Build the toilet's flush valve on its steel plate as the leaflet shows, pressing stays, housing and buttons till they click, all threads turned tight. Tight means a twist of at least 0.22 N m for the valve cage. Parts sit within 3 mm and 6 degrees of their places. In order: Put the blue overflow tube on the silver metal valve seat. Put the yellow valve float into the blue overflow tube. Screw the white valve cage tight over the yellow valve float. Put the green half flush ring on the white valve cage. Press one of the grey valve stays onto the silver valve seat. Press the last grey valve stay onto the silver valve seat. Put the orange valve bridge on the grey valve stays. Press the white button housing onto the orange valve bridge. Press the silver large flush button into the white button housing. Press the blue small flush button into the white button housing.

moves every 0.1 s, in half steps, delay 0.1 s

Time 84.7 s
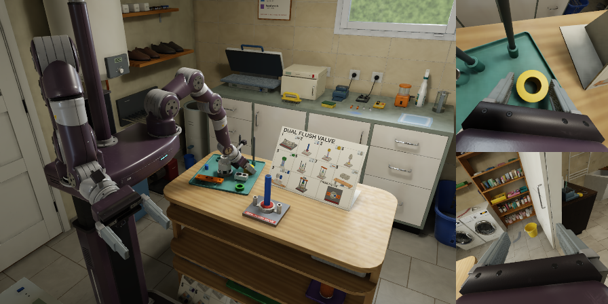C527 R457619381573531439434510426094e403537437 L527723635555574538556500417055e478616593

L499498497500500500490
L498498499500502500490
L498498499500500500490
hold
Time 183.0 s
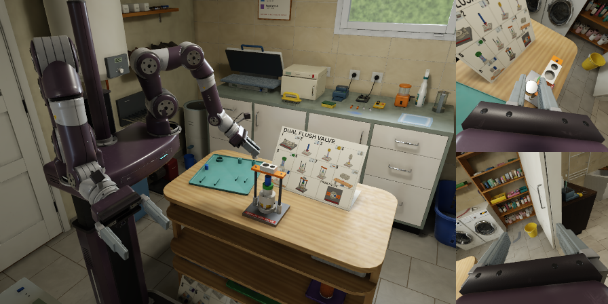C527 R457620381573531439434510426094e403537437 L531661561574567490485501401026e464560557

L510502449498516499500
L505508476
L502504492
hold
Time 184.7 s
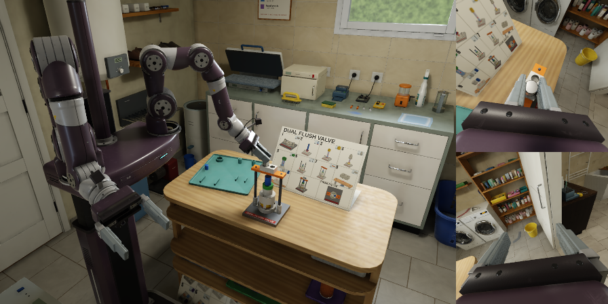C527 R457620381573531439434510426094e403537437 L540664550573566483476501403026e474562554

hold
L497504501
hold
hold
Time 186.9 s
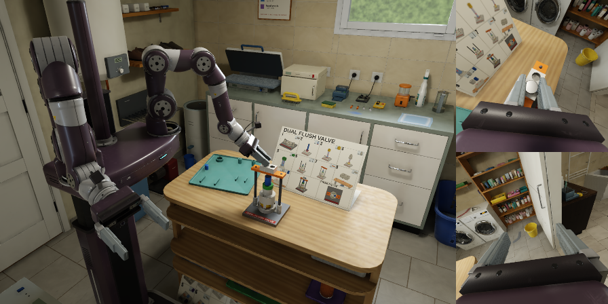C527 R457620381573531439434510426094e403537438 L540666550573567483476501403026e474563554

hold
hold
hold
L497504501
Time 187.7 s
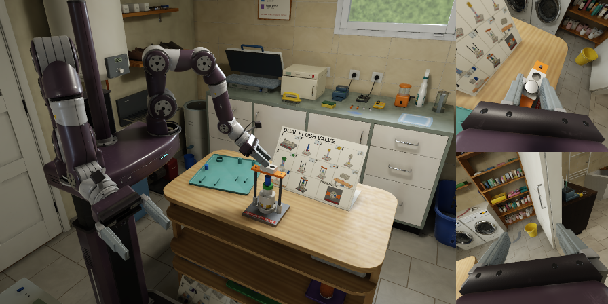C527 R457620381573531439434510426094e403537437 L540667550573566483476501403036e475564554

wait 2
L497468501
L496442505500498500508
L480452526500492500500
Re499500502 L462482550499486502500e484476519
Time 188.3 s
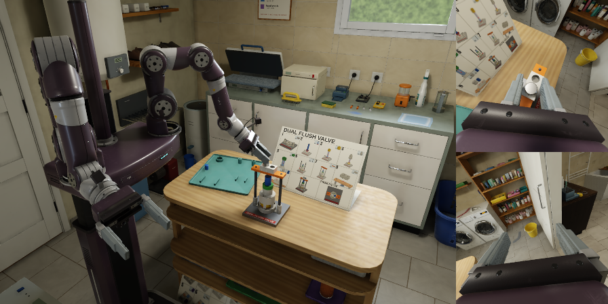C527 R457620381573531439434510426094e403537437 L540661550573566483477501403044e472559553

L449512571499478502500e492498530
L445534580501474503500e494516535
Re501500498 L441546584502470501500
L439546584500470500500
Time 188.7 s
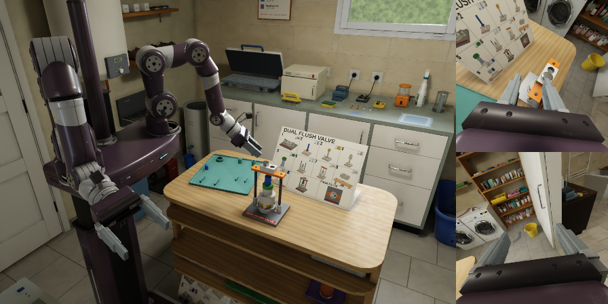C527 R457620381573531439434510426094e402537438 L529663565574567495492501400044e468559561

L439544584500468500500
L437544583502466501500e493536550
L436544584502464501500e494536553
L437546587501464503500
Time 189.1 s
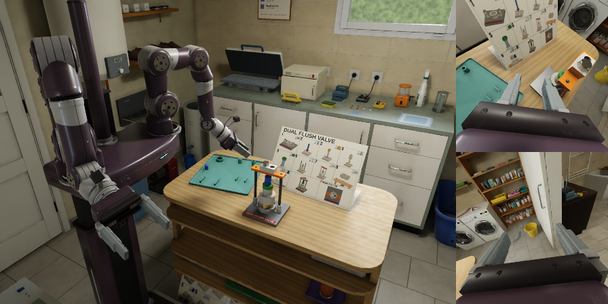C527 R457620381573531439434510426094e403537437 L518671580574567509512500401044e467565569

L438546585501464503500
L437546583501464503500
L434546584502464501500
L434544584502464501500
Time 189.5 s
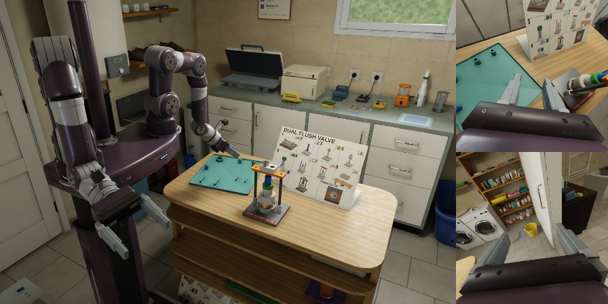C527 R457620381573531439434510426094e402537438 L504682600568568528538500408044e461576582

L434544584501464503500
L434546584499464502500
L435544582499466502500
L435544582501468503500
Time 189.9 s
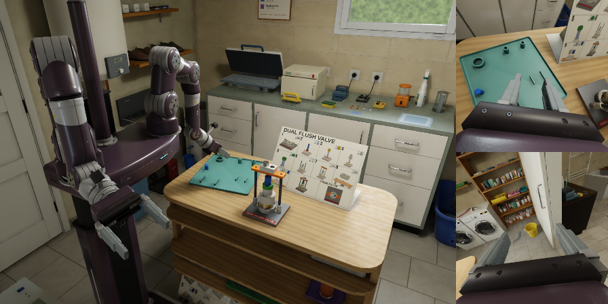C527 R457620381573531439434510426094e402537438 L491692618559568543560499420044e454585590

L436544580501468503500
L434544579499470502500
L434544579499472502500
L436544576501474503500
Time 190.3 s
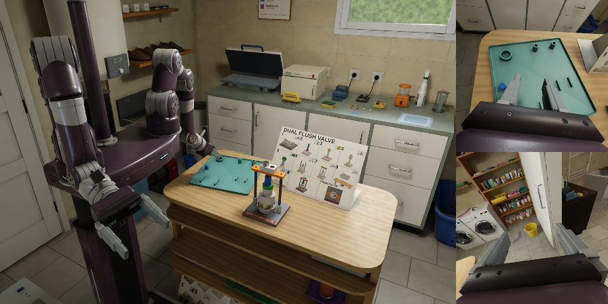C527 R457619381573531439434510426094e402537438 L478701635549568554575499434044e447595596

L451542558501480503500
L468536538502486501500
L483522516
L494508504499496502500
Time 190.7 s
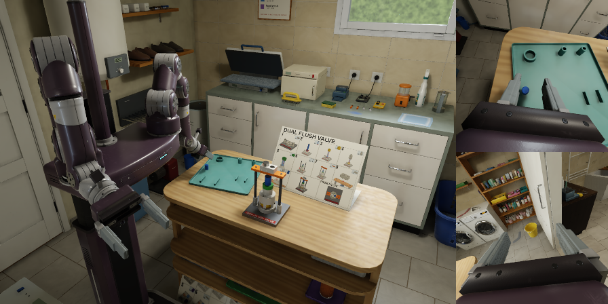C527 R456619381573531439434510426094e402537438 L470710646542568560582500443044e443603600

hold
hold
L499498497
hold
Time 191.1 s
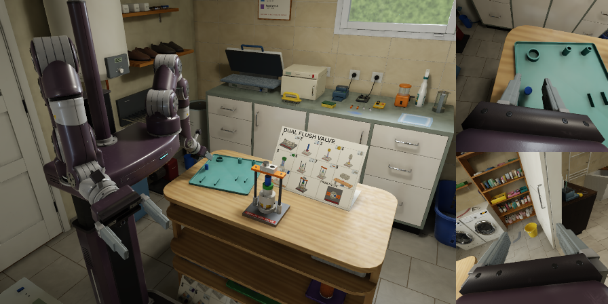C527 R456619381573531439434510426094e402537438 L469710646541569560583500444044e444603600

hold
L501498498
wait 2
L499498497
hold
L498508499
L499528502
L499540502502500501500
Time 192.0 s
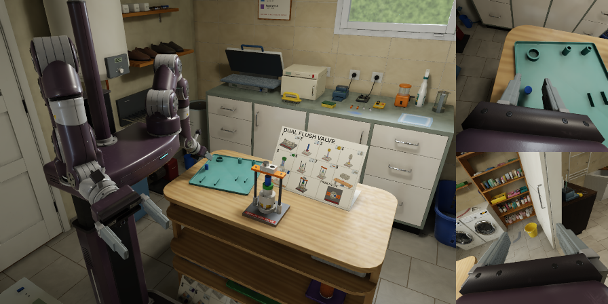C527 R456619381573531439434510426094e402537438 L469711646541569560583500444044e444603600

L498542499
L499536497
L499526497
L499516497
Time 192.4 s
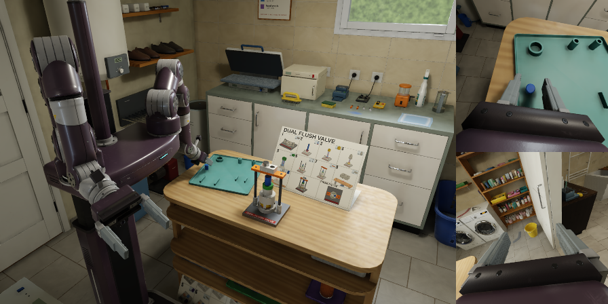C527 R457619381573531439434510426094e402537438 L469720646541569560583501444044e444613600

hold
hold
hold
L499498497500500500460
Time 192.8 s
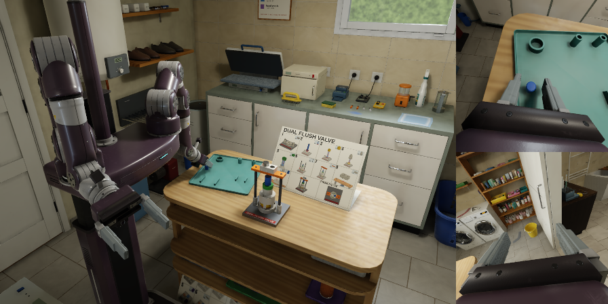C527 R456619381573531439434510426094e402537438 L469722646540569560583501444044e444614600

L501498498500500500460
L501498498500500500460
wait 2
L498498499500500500468
hold
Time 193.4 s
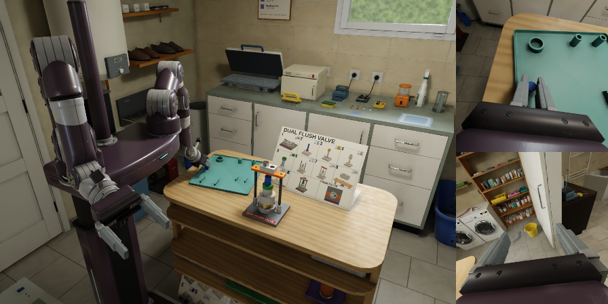C527 R456619381573531439434510426094e402537438 L469722646540569560583501444018e444614600

hold
hold
hold
Re499500502 L508472488501504498500e501476485
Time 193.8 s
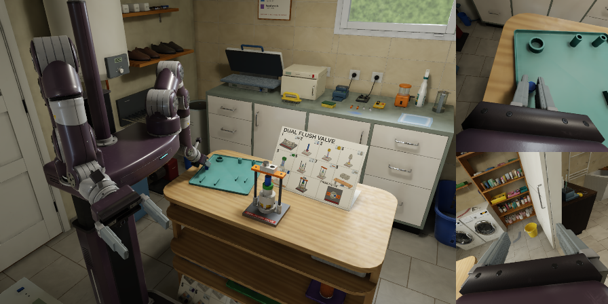C527 R456619381573531439434510426094e402537438 L469722646540569560583501444018e444614600

Re498500504 L520446474499508497500e506448478
L538434450498514499500
L552438430498522499500
L562440419501526498500
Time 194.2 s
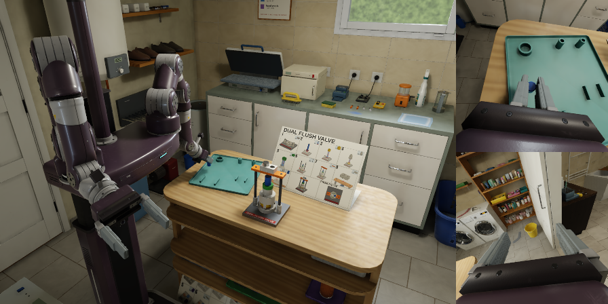C527 R456619381573531439434510426094e402537438 L474711639545569557579500438018e445605597

L563442417501528498500
L563442417501530498500
L564442416499534497500
L564440416499534497500
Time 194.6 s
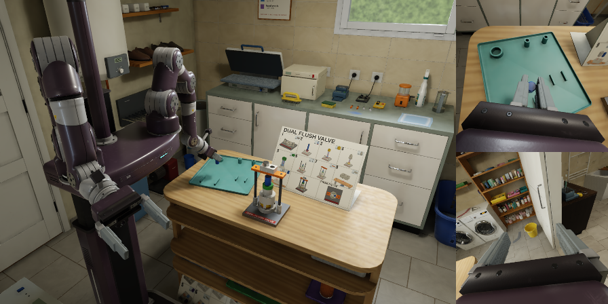C527 R457620381573531439434510426094e402537438 L488698620556569546563500422018e453590588

L562440415498534499500
L561442416500536500500
L560442414501536498500
L560442414499538497500
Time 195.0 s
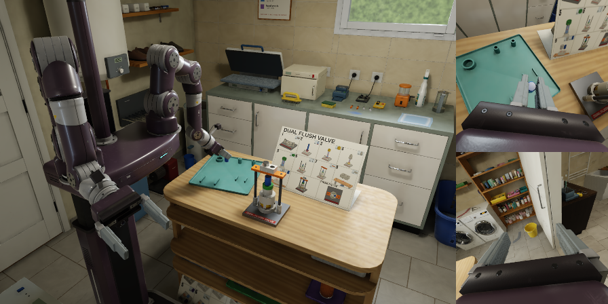C527 R457620381573531439434510426094e402537438 L501686603565569532543501410018e460577580

L560442414498538499500
L560440414498538499500
L560442414498536499500
L560442414499536497500
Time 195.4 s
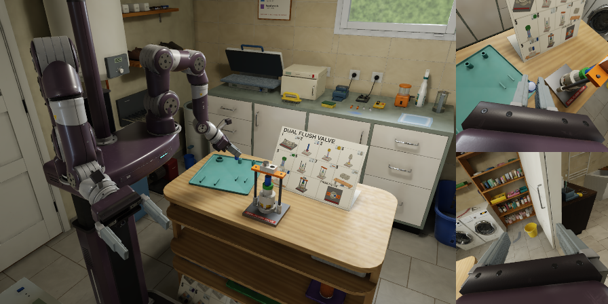C527 R457620381573531439434510426094e402537438 L513674585571569514519501402018e465566570

L558442415499536497500
L558440415498536499500
L558440415498534499500
L558440415498532499500
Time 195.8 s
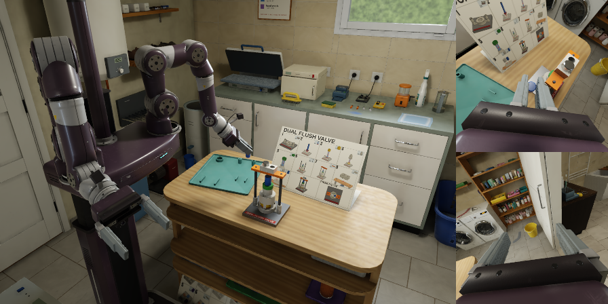C527 R457620381573531439434510426094e402537438 L526662567572569497495501400018e467556560

L557444416498532499500
L553456419500530500500
L547472427500526500500
L530504452498516499500
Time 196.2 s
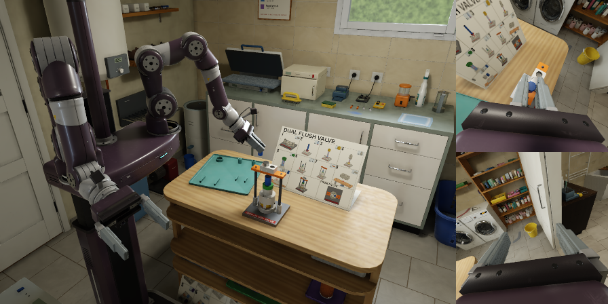C527 R457620381573531439434510426094e402537438 L535653552571569485477502403018e468551554

L513528478
L504526493
hold
hold
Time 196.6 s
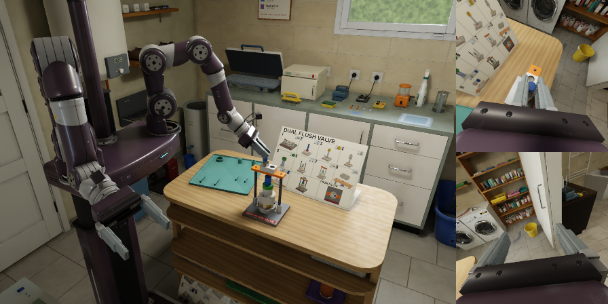C527 R457620381573531439434510426094e402537438 L539657548570569480472501404018e472554553

hold
hold
L497500501
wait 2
L499498502
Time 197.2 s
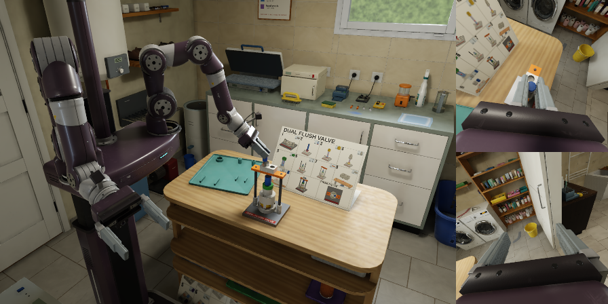C527 R457620381573531439434510426094e402537438 L539657548570569480472501404018e472554553

hold
hold
L516500495
L534500490
L539504488
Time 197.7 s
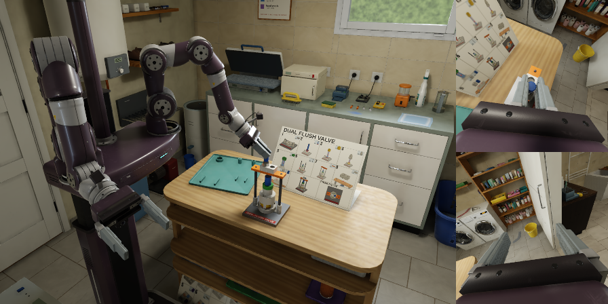C527 R456620381573531439434510426094e402537438 L541658547570569480472501404018e473554553

L529506490
L516512495
L503516499
L495520502
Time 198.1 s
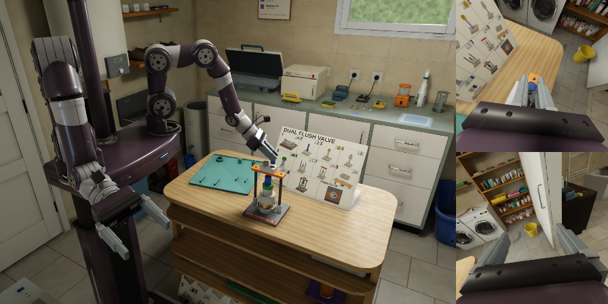C527 R457620381573531439434510426094e402537438 L547660546570569480472501404018e477557552

L495520502
L499522502
L498524499
L498516499
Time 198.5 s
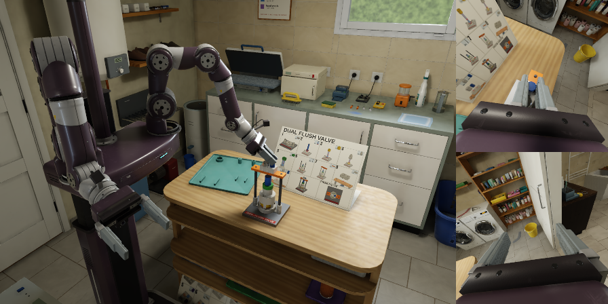C527 R457620381573531439434510426094e402537438 L546665546570569480472501404018e480562552

hold
hold
hold
hold
L500504500
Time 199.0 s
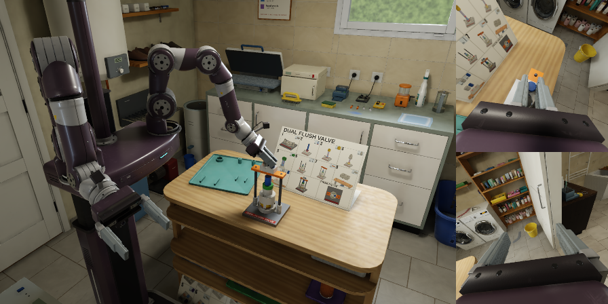C527 R457620381573531439434510426094e402537438 L546666546570569480472501404018e480563552

L500510500
L500516500
L500520500
L500520500
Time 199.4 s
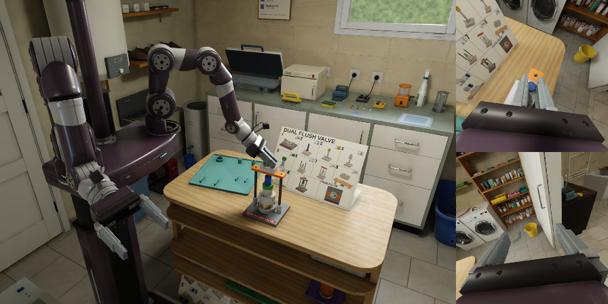C527 R456620381573531439434510426094e402537438 L546667545571567480472501404018e481564553

hold
hold
L498504499
L497492501
L499488502
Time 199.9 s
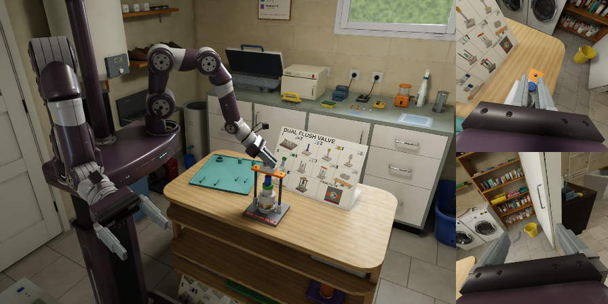C527 R456620381573531439434510426094e402537438 L546667545571568480473501404018e480563552

L497490501
hold
hold
hold
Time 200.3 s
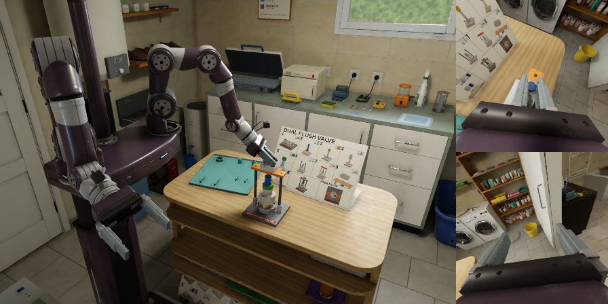C527 R457620381573531439434510426094e402537438 L546665545570569480472501404018e480562552

hold
L497502501
L497506501500500500510
L497506501500500500509
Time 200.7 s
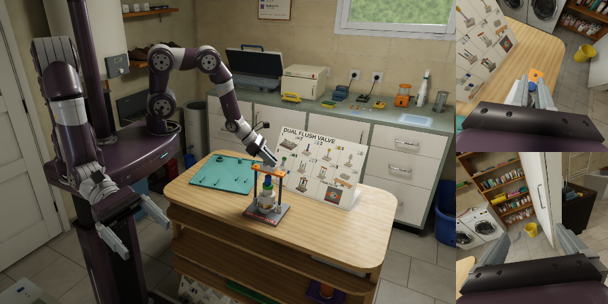C527 R457620381573531439434510426094e402537438 L546666545570569480472501404029e480563552

hold
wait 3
L498474499
L494452499500500500540
L473440500500500500540
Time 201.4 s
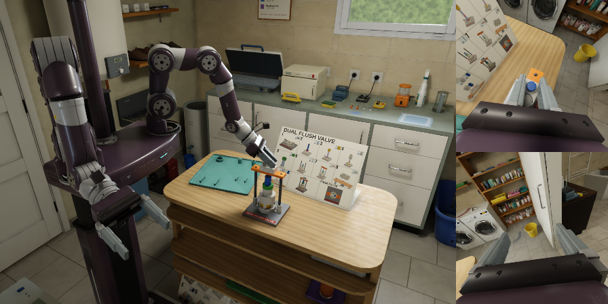C527 R457620381573531439434510426094e402537438 L546665545570569480472501404027e480562552

L449442499500500500522
L434446499
L432452498
L444464497
